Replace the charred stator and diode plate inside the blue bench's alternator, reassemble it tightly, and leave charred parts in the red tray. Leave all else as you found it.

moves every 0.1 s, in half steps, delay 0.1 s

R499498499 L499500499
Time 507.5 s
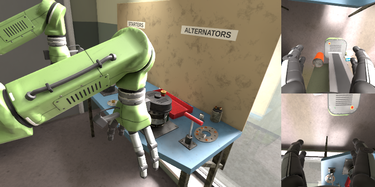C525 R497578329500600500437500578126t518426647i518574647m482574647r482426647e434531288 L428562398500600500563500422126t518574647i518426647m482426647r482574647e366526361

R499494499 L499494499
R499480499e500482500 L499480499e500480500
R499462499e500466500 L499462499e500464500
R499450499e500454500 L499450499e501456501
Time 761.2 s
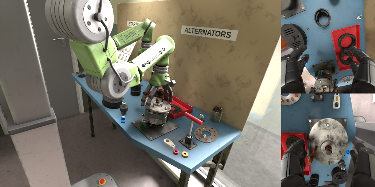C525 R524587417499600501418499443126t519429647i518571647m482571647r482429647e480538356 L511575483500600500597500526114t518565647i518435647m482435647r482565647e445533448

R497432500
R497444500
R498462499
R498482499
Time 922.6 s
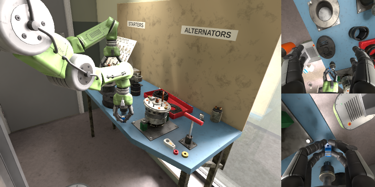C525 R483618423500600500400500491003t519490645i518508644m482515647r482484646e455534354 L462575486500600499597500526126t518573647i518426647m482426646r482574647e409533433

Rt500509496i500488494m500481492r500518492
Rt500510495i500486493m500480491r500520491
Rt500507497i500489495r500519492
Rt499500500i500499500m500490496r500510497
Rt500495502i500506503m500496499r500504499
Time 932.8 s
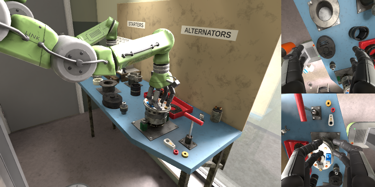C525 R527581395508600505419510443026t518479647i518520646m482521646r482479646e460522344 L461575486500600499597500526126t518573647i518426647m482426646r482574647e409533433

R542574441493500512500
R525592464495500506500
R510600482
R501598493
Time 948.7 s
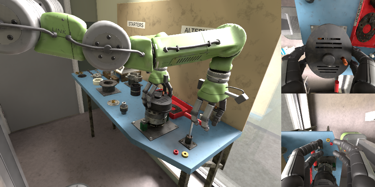C525 R557575358500600500419500441027t518478646i518521646m482521646r482479646e482513341 L524586417500600500582500557107t519563647i518439648m482439647r482563647e446524415

L496498499t500501500i500499500m500499500r500501500
Lt500502500i500498500m500498500r500502500
Lt500509500i500491500m500491500r500509500
Lt500511499i500489500m500489500r500510500
Lt500508499i500491499
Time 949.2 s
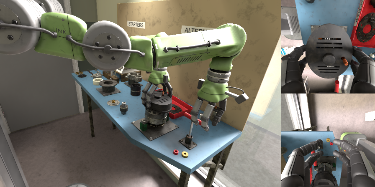C525 R557575358500600500419500441028t518478646i518521646m482522646r482478646e481513341 L524586416500600500582500557115t519567647i518436648m482436647r482567647e446524415

R496500502 L497496500t500502500r500502500
R489508507 L497484500
R480520515 L496466502
R467540527 L495450503
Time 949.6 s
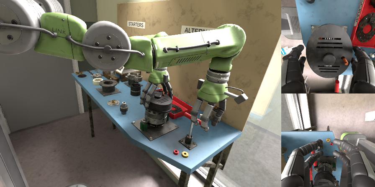C525 R557575359500600500419500441028t518478646i518521646m482522646r482478646e481513341 L524585416500600500582500557126t519574647i518427647m482427647r482574647e446524415

R455556538 L490440512
R447568544500502500500 L468448538
R446574546 L445462566
R453584541 L428484586
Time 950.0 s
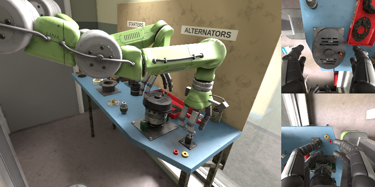C525 R549586366500600500419500441028t518478646i518521646m482522646r482478646e475519342 L521574420501600500582500557126t519574647i518427647m482427647r482574647e444524416

R462590533 L423498595
R469590524 L422506596
R477584518 L423508595
R485564511501502498500 L423508595
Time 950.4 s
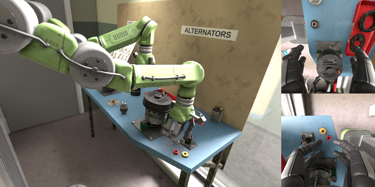C525 R541605373500600499419499442028t518478646i518521646m482522646r482478646e472526344 L506572438501600499582500557126t519574647i518427647m482427647r482574647e433530423

R492542506 L423506595
R495520503 L424506593
L428506586
L445504566
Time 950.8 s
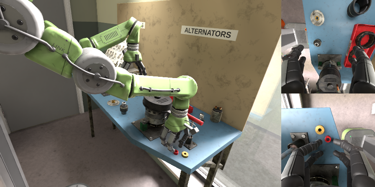C525 R539615375500600500418500442028t518478646i518521646m482522646r482478646e472529344 L491574458501600499582500557126t519574647i518427647m482427647r482574647e422533428

L463502544
L482502521
hold
hold
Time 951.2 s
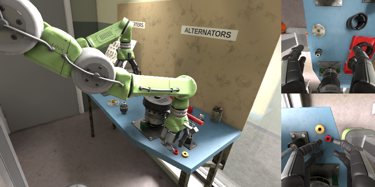C525 R539615375500600500418500442028t518478646i518521646m482522646r482478646e472529344 L483575468500600499582500557126t519574647i518427647m482427647r482574647e418533431

hold
hold
hold
L497498497
hold
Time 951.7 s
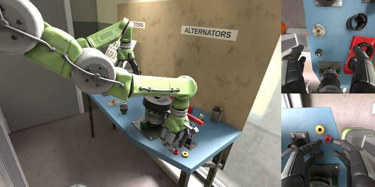C525 R539615375500600500418500442028t518478646i518521646m482522646r482478646e472529344 L483575468500600500582500557126t519574647i518427647m482427647r482574647e418533431

hold
hold
R497502497500486500500
R495504493500474500500
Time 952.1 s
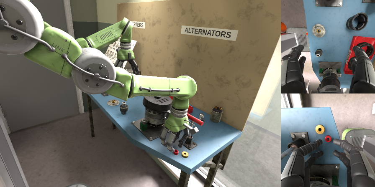C525 R539615375500600500419500442028t518478646i518521646m482522646r482478646e472529344 L483575468500600500582500557126t519574647i518427647m482427647r482574647e418533430

R494510492500466500500
R495516493500464500500
R497520497500474500500
R498520499
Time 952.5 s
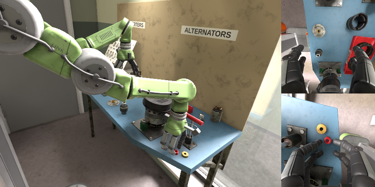C525 R538618374500600500435500424028t518478646i518521646m482522646r482478646e472529344 L483575468500600500582500557126t519574647i518427647m482427647r482574647e418533430

R498512499
hold
hold
Rt500505500i500495500m500495500r500505500
Rt500510500i500490500m500490500r500510500
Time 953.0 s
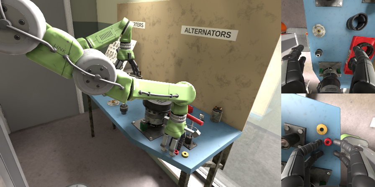C525 R538620374500600500436500423028t518478646i518521646m482522646r482478646e472530344 L483575468500600500582500557126t519574647i518427647m482427647r482574647e418533430

Rt500511500i500490500m500489500r500511500
Rt500503499i500494498m500494498r500506498
Rt500506497i500489495m500491496r500509496
Rt500509495i500484493m500489494r500511494
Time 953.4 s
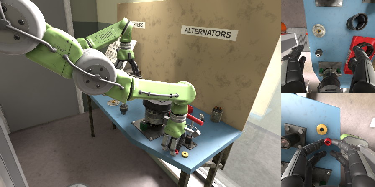C525 R538620374500600500436500423017t518484647i518516647m482512645r482488645e472530344 L483575468500600500582500557126t519574647i518427647m482427647r482574647e418533430

R497496500
R496484499t501511496i500484494m500492497r500508497
R499464502500502500500t501509497i500487496m500496499r500504499
R497444503500504500500t500506498i500492498m500501501r500499501
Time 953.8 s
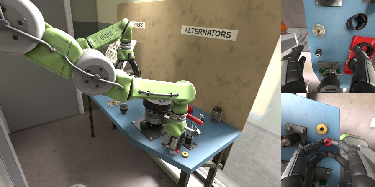C525 R538618374500600500436500423014t518484646i518515646m482506643r482494642e472530344 L483575468500600500582500557126t519574647i518427647m482427647r482574647e418533430

R498422509500508500500t500505498i500493498m500502501r500498501
R497404516500512500500
R497392526500520500500t500506498i500490497m500499500r500501500
R495392537500528503500t500508498i500489496m500497499r500503499
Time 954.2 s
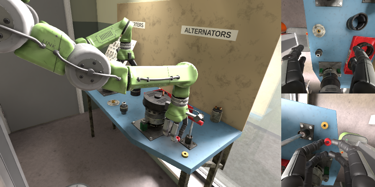C525 R538601376501600500431501427015t518484646i518515646m482508644r482492644e469526343 L483575468500600500582500557126t519574647i518427647m482427647r482574647e418533430

R493396552500538503500t500509497i500487495m500495498r500505498
R494404563499548502500t500510496i500486494m500494497r500506497
R491416576499558502500t500511495i500484493m500493496r500507496e524462536 Le502502501
R490434590502568501500m500493497r500506497e528468544
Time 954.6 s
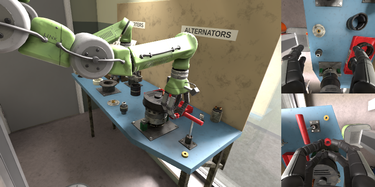C525 R537581387500600500413500451015t518485646i518515646m482506643r482494643e470521347 L483575468500600500582500557126t519574647i518427647m482427647r482574647e418533430

R488452602502576501500e532478553
R488468608502580501500
R488478608500582500500
R488488605500580500500
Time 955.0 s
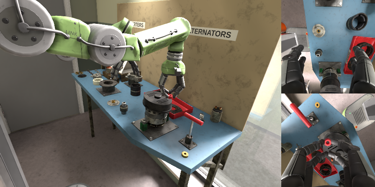C525 R535572409500600500400500503014t518485646i518515646m482506643r482494643e476516357 L483575468500600500582500557126t519574647i518427647m482427647r482574647e419534430

R488498586502566501500
R491508558503544500500
R494510529503524500500
hold
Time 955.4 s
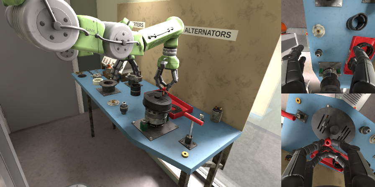C525 R533572425500600500410500543014t518485646i518515646m482506643r482494643e480514368 L483575468500600500582500557126t519574647i518427647m482427647r482574647e419534430

R498500499t500507498i501489496m500499500r500501500
R498500496500500500500t500504499i501493498m500503501r500497501
R500500497i501493498
Ri501494498
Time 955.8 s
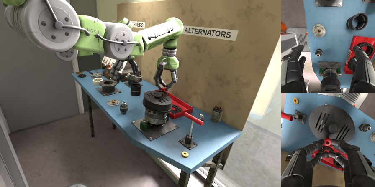C525 R533572426500600500411500545015t518484647i518515646m482507644r482492643e480515369 L483575468500600500582500557126t519574647i518427647m482427647r482574647e418534430

R500504497502500501500i501493497
R498508496504500501500i501493497
R497514495i501493497
R497520495503500500500i501493498
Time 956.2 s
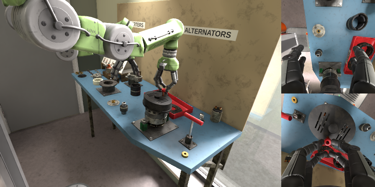C525 R533574426499600502411498545016t518484647i518515646m482509644r482491644e480515369 L483575468500600500582500557126t519574647i518427647m482427647r482574647e419534430

R497524497i501493498
R498524499i501493498
R498520499t500506498i501492497m500499500r500501500
Rt500505498i501493498
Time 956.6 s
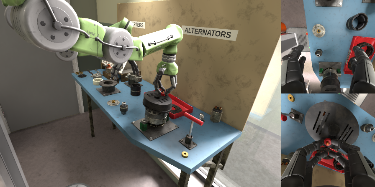C525 R533579425499600502411498545016t518484647i518515646m482509644r482491644e480517368 L483575468500600500582500557126t519574647i518427647m482427647r482574647e419534430

Rt500505498i501492497
Rt500506497i502490496m500498499r500502499
Rt500507497i502488495m500496498r500504498
Rt500504499i501494498m500498499r500502499
Rt500500501i500501500m500501500r500499500
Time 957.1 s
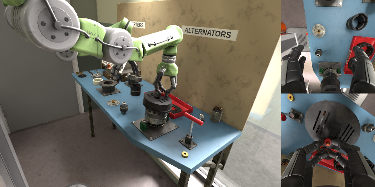C525 R533579425499600502411498545015t518484646i518515646m482507643r482493643e480518368 L483575468500600500582500557126t519574647i518427647m482427647r482574647e419534430

Rt500499501m500502501r500498501
Rt500498500i500502500m500503501r500497501
Rt500497500i500502500m500504501r500496501
Rt500496500i500502500m500504500r500496500
Rt500491500i500507500m500510501r500490501
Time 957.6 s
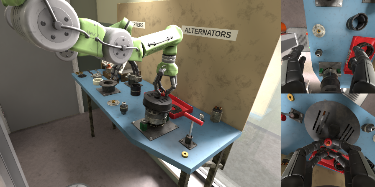C525 R533579425499600502411498545018t518484646i518518646m482509644r482490644e480518368 L483575468500600500582500557126t519574647i518427647m482427647r482574647e419534430

Rt500490501i500508500m500511502r500490502
Rt500490501i500508500m500510502r500490502
Rr500494502
R500492497t500494501i500500501m500503501
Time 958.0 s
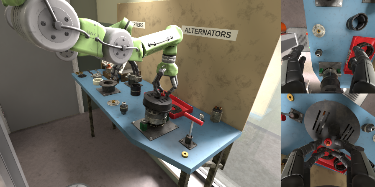C525 R533579425499600502411498545033t518476646i518525646m482520646r482480646e480518368 L483575468500600500582500557126t519574647i518427647m482427647r482574647e419534430

R500478497i500498500
R503464481500488500500t500500501i500497500r500499500
R509458452501464498500t500505500m500501500
R516470422500440497500
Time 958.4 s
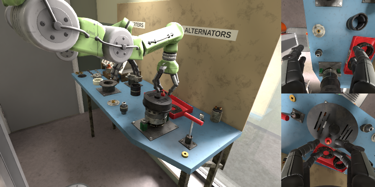C525 R533576424499600502409498542038t518471647i518525647m482523647r482477647e480517367 L483575468500600500582500557126t519574647i518427647m482427647r482574647e419534430

R521494397498422499500
R524514384498412499500
R527526384498410499500t500501500
R526534388497410497500e487498453 Le503502503
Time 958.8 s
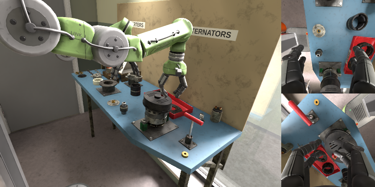C525 R538573405499600502400499492032t518476647i518524646m482523647r482477646e477517356 L483575468500600500582500557126t519574647i518427647m482427647r482574647e418534430

R526538388497410497500
R525542393497414497500
R522550396497418497500
R514570418498434499500 L498498499
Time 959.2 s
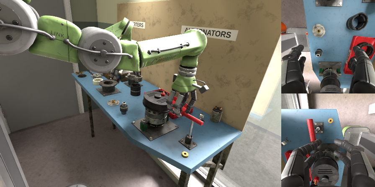C525 R544581382500600501424500435031t518477647i518524646m482523647r482477646e474517347 L483575468500600500582500557126t519574647i518427647m482427647r482574647e419534431

R507594451498462499500
R503608481498484499500
R500610497
R499594502
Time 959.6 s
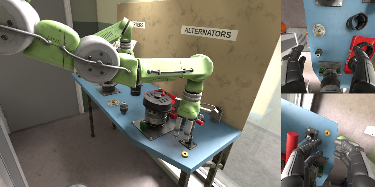C525 R546600370499600500449500414031t518477647i518524646m482523647r482477646e475522344 L483574467500600500582500557126t519574647i518427647m482427647r482574647e419534431

R497568503
R497538503
hold
R497502500
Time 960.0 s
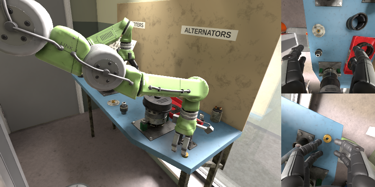C525 R546615370499600500449499414031t518477647i518524646m482523647r482477646e478527345 L483575468500600500582500557126t519574647i518427647m482427647r482574647e419534431

hold
hold
R500498500
R500498500
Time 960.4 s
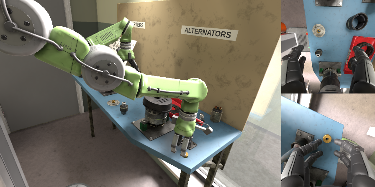C525 R546615370500600500449500414031t518477647i518524646m482523647r482477646e477527345 L483575468500600500582500557126t519574647i518427647m482427647r482574647e419534431

R500498500
R500498500
hold
hold
hold
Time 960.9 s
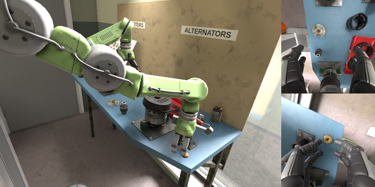C525 R546615370500600500449500414031t518477647i518524646m482523647r482477646e478527345 L483575468500600500582500557126t519574647i518427647m482427647r482574647e419534431

R498508499t500499500i500501500m500501500r500499500
R500518500
R500524500
R499520502
R497512500
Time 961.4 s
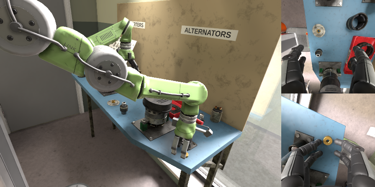C525 R546619371500600500449500414033t518476647i518524646m482524647r482476646e479528345 L483575468500600500582500557126t519574647i518427647m482427647r482574647e419534431

hold
hold
Rr500499500
Rt500503500i500498500m500498500r500502500
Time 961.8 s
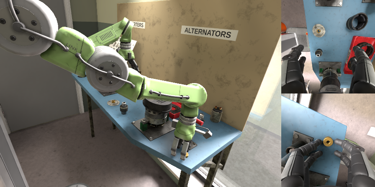C525 R546620371500600500449500414033t518476647i518525646m482525646r482476646e480528345 L483575468500600500582500557126t519574647i518427647m482427647r482574647e419534431

Rt500505500i500492500m500495500r500504500
Ri500491500
Rt500505500i500495500r500504500
Rt500505500i500495500m500495500r500504500
Rt500501500i500501500m500496500r500504500
